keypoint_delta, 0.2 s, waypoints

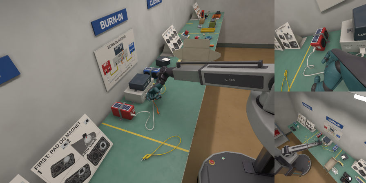R 15 679 815, -3 46 -89, -87 43 25, 24, tips 16 18 107, 17 77 106, 7 36 86, -8 31 78, -18 32 70. Base. Camera 785, -9 58 81, 99 15 0

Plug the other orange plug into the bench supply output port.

R493494494515543529532524516t501510497i500493499m500500500r500500500l500500500 B500500500
